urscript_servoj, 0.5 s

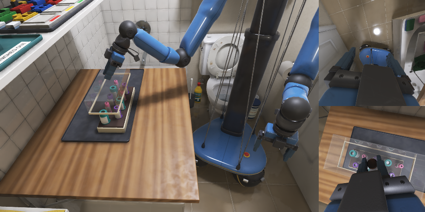R joints 39 26 107 -1 -98 2, 524 -587 226, 42 -38 -82, -66 -75 0, 29. L joints -9 15 98 0 -113 9, 510 150 55, 0 0 -100, 0 -100 0, 94. Torso joints 668. Camera 1078 -10 683, -66 -37 -66, -46 89 -4
servoj([0.6868, 0.4541, 1.8596, -0.0260, -1.7066, 0.0279]) # right
rq_move(176) # right
servoj([-0.1520, 0.2573, 1.7079, -0.0002, -1.9658, 0.1518]) # left
rq_move(0) # left
set_torso([0.668])

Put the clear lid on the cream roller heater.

servoj([0.6827, 0.4189, 1.8993, -0.0286, -1.7105, 0.0310]) # right
rq_move(200) # right
servoj([-0.1511, 0.2558, 1.7098, 0.0004, -1.9653, 0.1512]) # left
